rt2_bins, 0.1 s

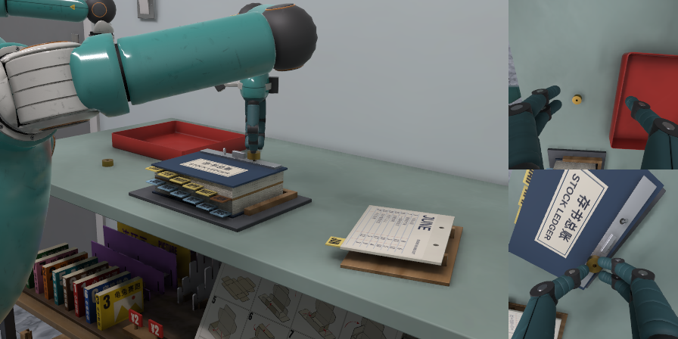R 547 -168 112, 0 0 -100, 79 61 0, 12, tips 0 -15 145, 12 14 146, -12 15 146. L 528 299 123, -1 1 -100, 100 2 -1, 94, tips 0 56 146, 12 -55 147, -12 -55 147. Base. Camera -365 -964 406, 72 63 -28, 66 -75 1

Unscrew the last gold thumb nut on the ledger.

0 128 128 128 128 128 85 196 128 121 128 128 134 129 128 135 129 128 128 128 128 128 128 63 128 128 128 128 128 128 128 128 128 128 128 128
